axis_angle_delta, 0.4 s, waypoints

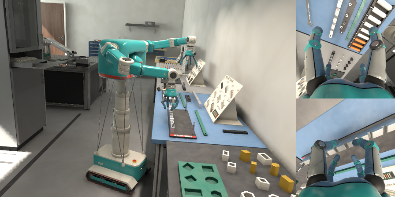R 552 -350 98, 1 1 -100, 77 64 2, 47, tips 0 -30 123, 31 0 123, 0 30 123, -30 0 123. L 472 337 295, 0 0 -100, 0 -100 0, 126, tips 0 73 123, 73 0 123, 0 -73 123, -73 0 123. Base. Camera 990 -1740 559, -38 88 -27, 91 41 6

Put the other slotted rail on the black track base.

right position: -1.4 0.0 2.6; rotation: 0.00 0.03 -1.00 27.4; thumb: 0.0 0.0 0.0; index: 0.0 0.0 0.0; middle: 0.0 0.0 0.0; ring: 0.0 0.0 0.0
left position: 0.0 0.0 0.0; rotation: -0.06 -1.00 -0.04 0.1
